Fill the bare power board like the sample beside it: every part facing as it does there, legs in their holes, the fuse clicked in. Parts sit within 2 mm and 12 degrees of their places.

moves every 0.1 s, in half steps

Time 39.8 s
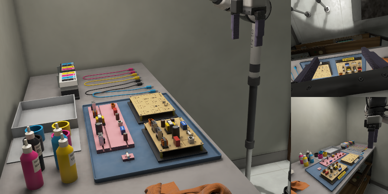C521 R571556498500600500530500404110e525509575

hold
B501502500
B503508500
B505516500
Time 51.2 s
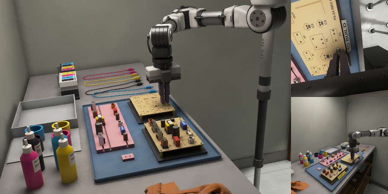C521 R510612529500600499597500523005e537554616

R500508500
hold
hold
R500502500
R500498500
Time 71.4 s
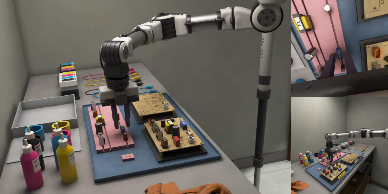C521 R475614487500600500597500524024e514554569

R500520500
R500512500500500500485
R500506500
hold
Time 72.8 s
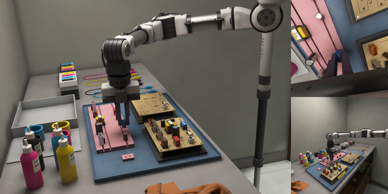C521 R477611490500600500600500503012e515554571

R532466554500598500500e516486563
R539474566500610500500e521494569
R542482569499612498500e525500574
R543488571499612498500e530502574
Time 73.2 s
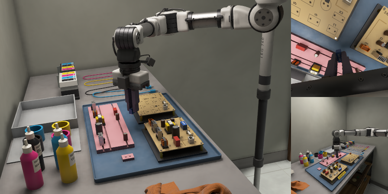C521 R485606504499600500575500434012e519552585

R543490571499614498500e533502573
R543488571500614500500
R546498572500614500500
R543498571499614498500e543508566
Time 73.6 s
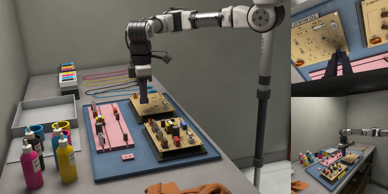C521 R493605518499600500505500400012e526554600

R543500571499612498500
R543502571501612497500
R542504569501614497500e551514559
R540508563499614498500e554512555
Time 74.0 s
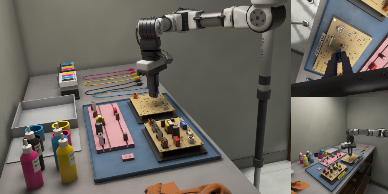C521 R501605531500600500440500420012e536556614

R535512557500608500500e550512546
R527518543500588500500e540514533
R519522529502564499500
R509520516500534500500
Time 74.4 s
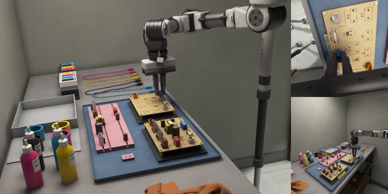C521 R507609541500600500403500474012e545559622

R504514509500512500500
hold
R500502500
hold
hold
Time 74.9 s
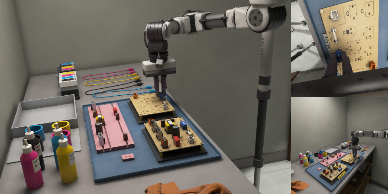C521 R507610541500600500403500476012e546560623

R500502500
R501504502
R501508502
R500510500
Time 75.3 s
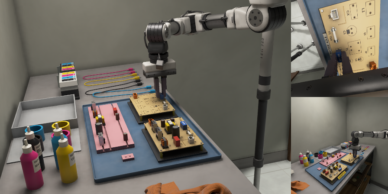C521 R507611542500600500403500476012e546561623

hold
hold
hold
R500502500
R500506500500500500510
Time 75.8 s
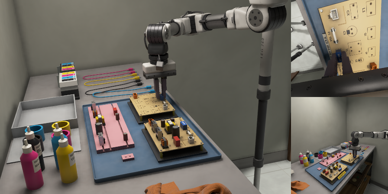C521 R507612541500600500403500476012e546561623

R500506500500500500506
hold
hold
hold
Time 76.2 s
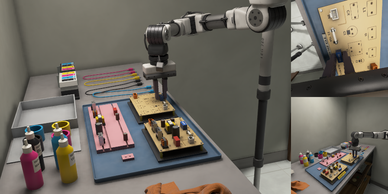C521 R507613542500600500403500476018e546562623

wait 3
R500488500500500500505
R497472499
R487448495
R469436489
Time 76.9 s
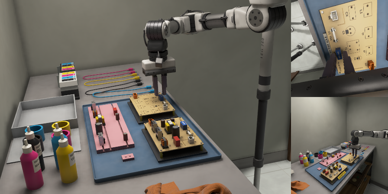C521 R506608541500600500403500476018e545559622

R441446479e458464468
R415470469e444468450
R399496463502502499500
R396514460
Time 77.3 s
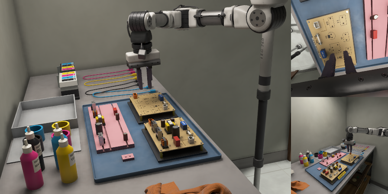C521 R491600535501600500403501476023e535554613

R396524460
R401532462e455508435
R415538469e465506443
R433540476e473510453
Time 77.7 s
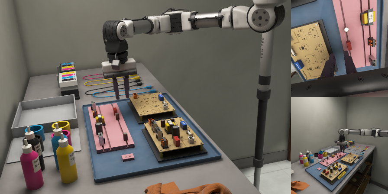C521 R472606527501600500403501477023e525555599

R459536485e486514471
R482528493e495514487
R495516498e499504498
Re500502500
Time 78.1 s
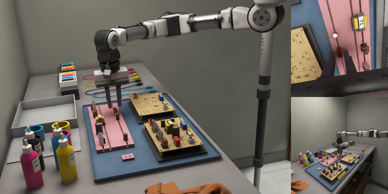C521 R466611525501600500403501477023e523557595

hold
hold
hold
hold
R500512500
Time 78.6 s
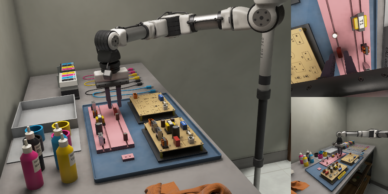C521 R466612525500600500403500477023e523557595

R500524500
R500524500
R500516500500500500485
R498508501
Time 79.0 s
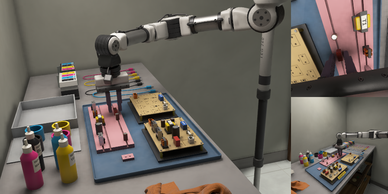C521 R466616525501600500403501477023e523559595

hold
R500502500
hold
hold
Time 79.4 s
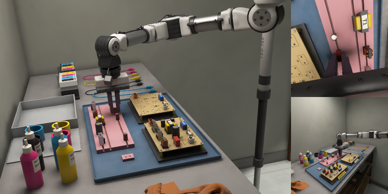C521 R466616525500600500403500477011e523559595

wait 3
R502488499
R508474499
R530462494
R557460486e509482520
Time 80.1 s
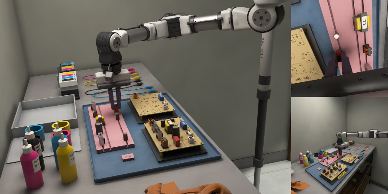C521 R468612525500600501403500477011e524558596

R582464478e514486527
R597472474e512488523
R603480471
R599488473
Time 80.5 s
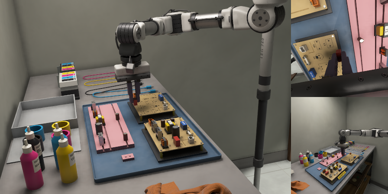C521 R487606520500600501403500477011e526556601

R580502479
R559516486
R532524493
R514522496
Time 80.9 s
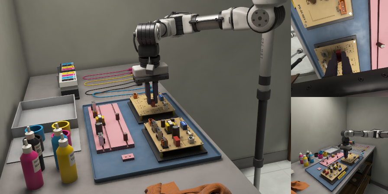C521 R500608517500600501403500477011e528559602

R504514498
hold
R497502499500498500500
R498500501
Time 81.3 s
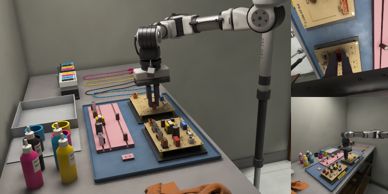C521 R500610517500600501403500476011e528560602

R500500500
hold
R500502500
R498504501
R498506501
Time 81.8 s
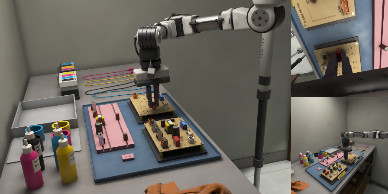C521 R500610517500600501403500476011e528560602

R500508500
R500506500
hold
hold
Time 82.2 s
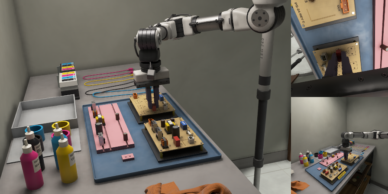C521 R500611517500600501403500476011e528560602

hold
R500504500e501494502
R500506500500500500506
hold
hold
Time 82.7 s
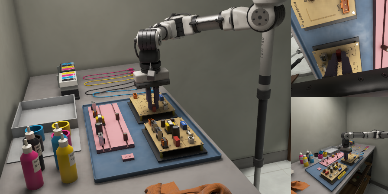C521 R500612517500600501403500476011e528560602

R500500500
hold
hold
R500486500500500500507
R498472496
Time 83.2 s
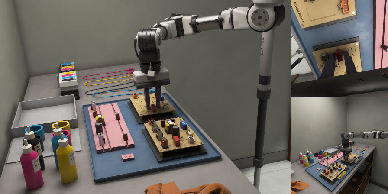C521 R500611517500600501403500476024e528560602

R490462482
R481464465
R466474436
R452486414e454484413
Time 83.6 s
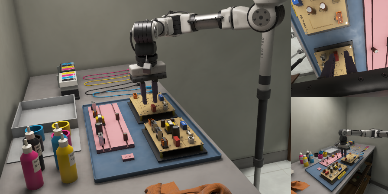C521 R496604510500600501403501476024e523556595

R446496399e454482402
R443502398499502503500
R445508397
R446510399
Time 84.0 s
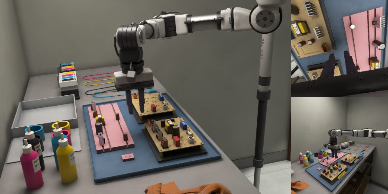C521 R485604489500600500403500477024e515554574

R455520415
R464528435
R478530464e497508458
R492528486e499508483
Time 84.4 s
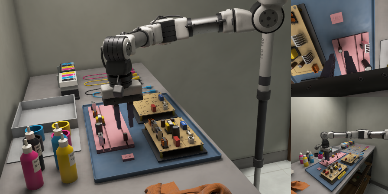C521 R478609475500600501403500477024e513555558

R497516499e500502500
R500508500
hold
hold
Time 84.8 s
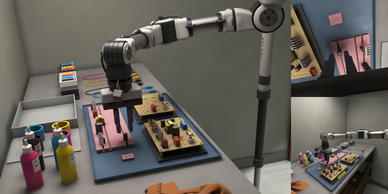C521 R478611475500600500403500477024e513556558

R500512500
R500524500
R500526500
R500516500500500500485
